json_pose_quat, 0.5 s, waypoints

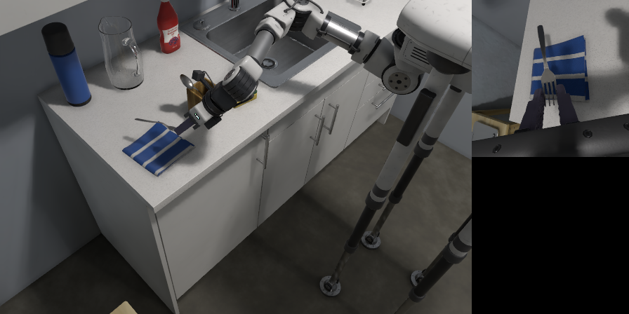R 564 568 106, 51 44 -73, 31 -89 -33, 20. Camera -77 1026 909, 44 -47 -77, -71 -71 2
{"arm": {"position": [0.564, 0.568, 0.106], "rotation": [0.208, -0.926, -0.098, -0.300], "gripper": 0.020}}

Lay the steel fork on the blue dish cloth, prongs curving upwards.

{"arm": {"position": [0.568, 0.596, 0.058], "rotation": [0.129, -0.895, -0.256, -0.342], "gripper": 0.000}}
